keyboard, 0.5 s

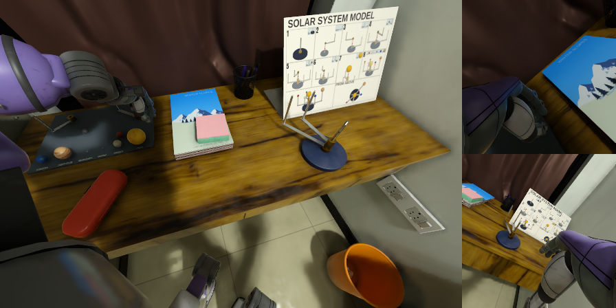R 431 217 2, -2 97 26, -9 -26 96, 96, tips 15 -12 123, 21 106 124, 4 106 125, -13 107 122. L -275 364 405, 0 100 0, 11 0 -99, 11, tips 15 -36 123, 25 -62 126, 6 -60 125, -10 -40 61. Base. Head 30 55. Camera 417, 0 82 57, 100 0 0

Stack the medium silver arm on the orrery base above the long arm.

L> a20 r37 w16 e32 z25 index -2 -1 0 middle 0 -3 0 ring 0 -1 2
